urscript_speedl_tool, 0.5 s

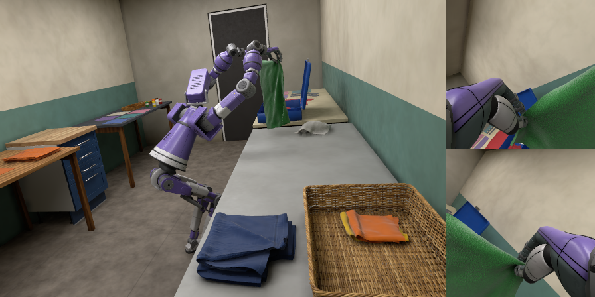R 355 82 2191, 46 83 31, 73 -56 40, 1, tips 14 42 123, 19 58 126, 3 58 126, -12 51 122. L 245 80 2388, 49 83 27, -73 55 -41, 0, tips 17 -42 123, 21 -56 126, 4 -54 125, -12 -49 121. Base. Camera 608, -3 28 96, 99 12 0

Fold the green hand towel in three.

speedl(in_tool([0.000, 0.003, -0.005, 0.00, 0.00, 0.00]), a=5) # right
rq_move(255) # right
set_thumb([0.000, 0.000, 0.000]) # right
set_index([0.000, 0.000, 0.000]) # right
set_middle([0.000, 0.000, 0.000]) # right
set_ring([0.000, 0.000, 0.000]) # right
speedl(in_tool([0.000, -0.004, -0.005, 0.00, 0.01, 0.01]), a=5) # left
rq_move(255) # left
set_thumb([0.000, 0.000, 0.000]) # left
set_index([0.000, 0.000, 0.000]) # left
set_middle([0.000, 0.000, 0.000]) # left
set_ring([0.000, 0.000, 0.000]) # left
set_base([0.000, 0.000, 0.000])
